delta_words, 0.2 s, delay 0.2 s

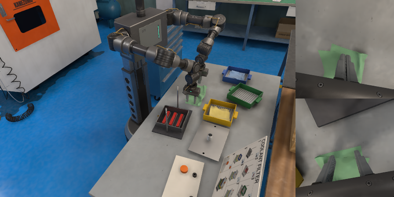R 222 1017 1153, 0 100 -1, -87 0 49, 44. L 317 994 1350, 0 100 0, 89 0 -46, 0. Base. Camera 1041, -6 64 77, 100 9 0

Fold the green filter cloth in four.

R right 24 up 10 near 11 cw 3 close 3 L right 25 down 1 near 23 ccw 8 open 39 B500500500
